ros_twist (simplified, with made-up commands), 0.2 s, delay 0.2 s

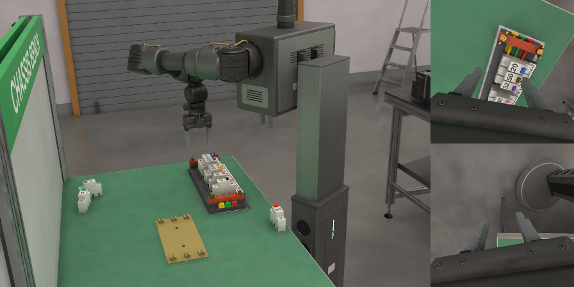R 350 -262 141, 0 0 -100, -95 30 0, 54. L 392 128 157, 2 -1 -100, -44 -90 0, 77. Base. Camera -1059 1468 895, 66 -66 -35, -71 -70 -4

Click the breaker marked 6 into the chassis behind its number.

right_twist: {linear: {x: 0.000, y: 0.000, z: 0.000}, angular: {x: 0.00, y: 0.00, z: 0.00}}
right_gripper: {position: 0.054}
left_twist: {linear: {x: 0.089, y: 0.265, z: 0.001}, angular: {x: 0.00, y: -0.07, z: 0.72}}
left_gripper: {position: 0.086}
cmd_vel: {linear: {x: 0.000, y: 0.000}, angular: {z: 0.00}}
